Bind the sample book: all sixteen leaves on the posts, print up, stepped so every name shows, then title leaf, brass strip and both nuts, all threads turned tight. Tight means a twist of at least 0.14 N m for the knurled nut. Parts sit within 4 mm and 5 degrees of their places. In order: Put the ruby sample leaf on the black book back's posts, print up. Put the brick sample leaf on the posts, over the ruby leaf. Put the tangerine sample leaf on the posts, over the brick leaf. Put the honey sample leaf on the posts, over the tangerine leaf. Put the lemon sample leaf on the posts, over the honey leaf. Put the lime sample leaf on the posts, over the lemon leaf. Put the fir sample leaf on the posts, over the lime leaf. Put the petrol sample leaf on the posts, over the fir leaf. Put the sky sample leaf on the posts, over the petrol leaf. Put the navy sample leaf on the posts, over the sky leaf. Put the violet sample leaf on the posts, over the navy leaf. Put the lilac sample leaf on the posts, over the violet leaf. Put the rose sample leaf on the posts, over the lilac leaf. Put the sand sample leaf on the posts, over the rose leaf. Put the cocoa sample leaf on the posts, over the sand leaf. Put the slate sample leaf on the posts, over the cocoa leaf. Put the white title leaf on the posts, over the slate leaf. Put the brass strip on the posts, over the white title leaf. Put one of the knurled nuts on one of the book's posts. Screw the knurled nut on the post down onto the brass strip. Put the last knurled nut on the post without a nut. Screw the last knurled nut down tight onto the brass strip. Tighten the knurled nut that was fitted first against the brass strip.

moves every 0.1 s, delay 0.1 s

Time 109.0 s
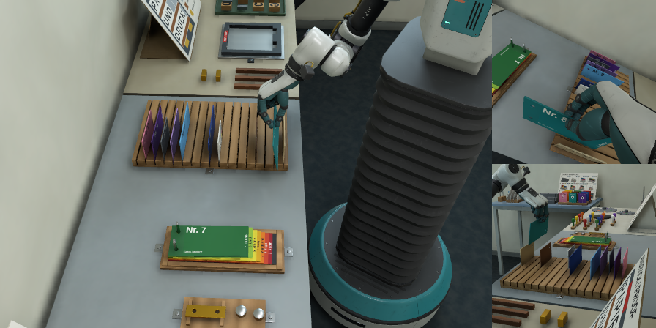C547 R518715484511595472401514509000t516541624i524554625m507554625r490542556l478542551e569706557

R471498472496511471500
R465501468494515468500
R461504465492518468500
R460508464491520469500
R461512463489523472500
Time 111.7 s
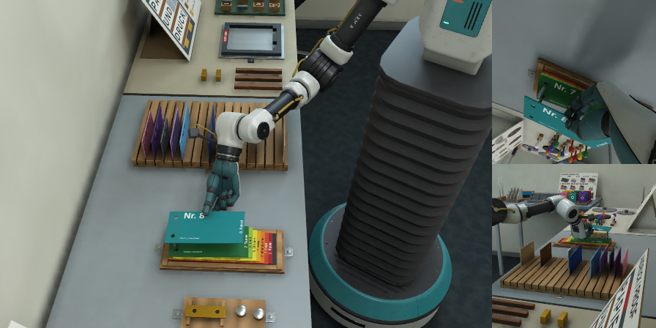C547 R476738430470508405508599506000t516541624i524554625m507554625r490543556l478542551e553702524

hold
R501503500498499501500
R501507501497499502500
R501508501
R502506500499500501500
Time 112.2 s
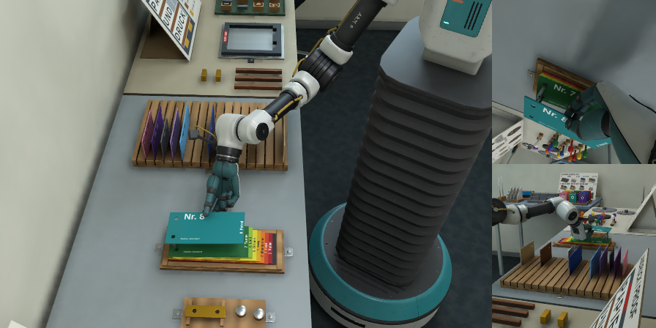C547 R476740430471506405507600504000t516541624i525554625m507554625r490543556l478542551e553703525

R502505500
R502504500
R501504500
R501504500
hold
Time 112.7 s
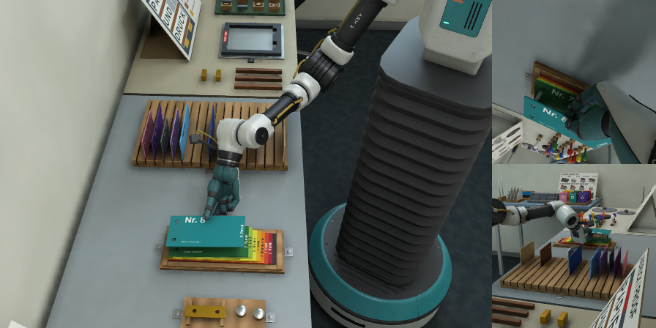C547 R477743430471505404506600503000t516541624i525554625m507554625r490543556l478542551e554703524

hold
hold
R501502500t503516493i497493497m498491495
R501505500501500500500t503514495i498494498m499492496
R501505500504500499500t503512496m499493497
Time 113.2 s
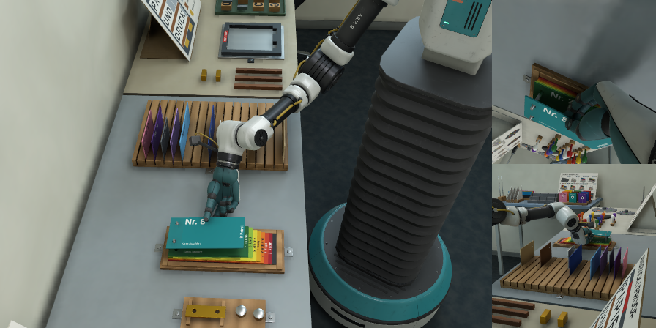C547 R476745430471505405506600503000t516541624i524554625m506554625r490543556l478542551e554703523

R502503499507500498500t502511496i499494498m500494497
R502502499509500497500t502511496
R502501499509500497500t502510496i499495498m499495497
R501500500506500498500m499496498
Rt501511497i499496499
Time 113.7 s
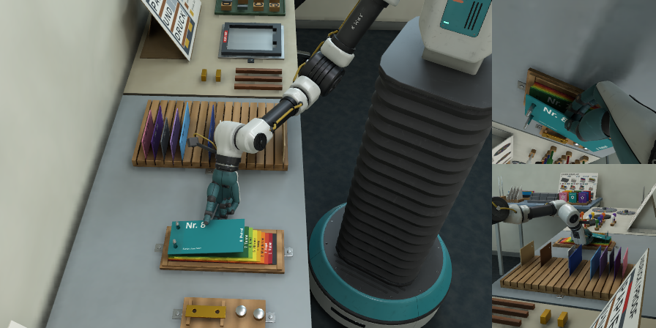C547 R476747430471518406510598516000t516540625i524554625m506553625r490543556l478542551e553702519

Rt501510497i499497499m500497498
hold
hold
R502498500t501505498i499498499m500499499
R502496500502500500500t500499500i500499500m499500500
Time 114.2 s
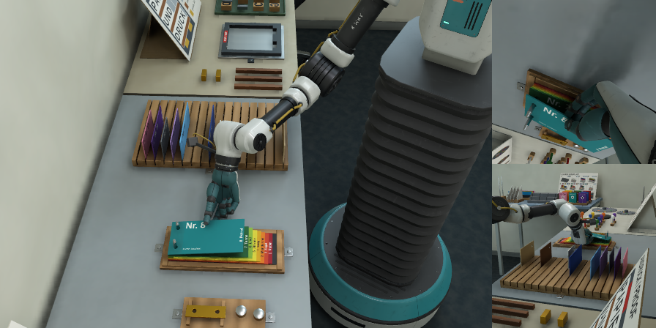C547 R476747430471519406511598517000t516540625i524554625m506553625r490543556l478542551e553701518

R502496501509500500500t500498500i500502500m500502500
R501496502517500500500t500496500i500504500m500504500
R501495503522500500500t500496500i500505500m500504500
R501495503525500499500i500503500m500503500
R501495503526500499500
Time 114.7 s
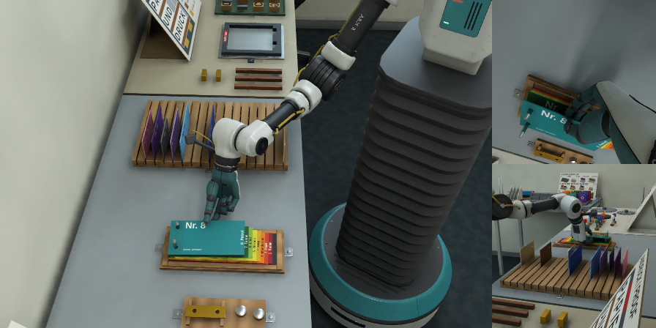C547 R477747431472542414511591540008t516535625i524559625m506558625r490543556l478542551e553700512

R501494504525500499500
R500490506518496500500
R499483509511490500500
R496477513510484500500
R494474516511480500500r500500503l500500503
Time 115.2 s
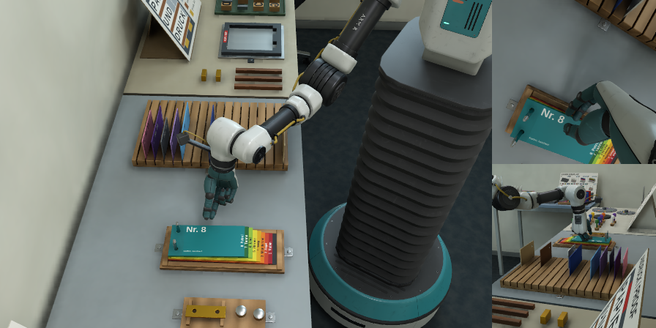C547 R476744435479568430507573568010t516534625i524559625m506559625r490543556l478542551e551693499

R491470518514476501500r500499504l501498505
R489469520516473502500r500498507l501497506
R488468522516470504500t499501499r500499503l500499503
R487470524517469506500r500500502l500500502
R486473525516468508500r500500502l500500502
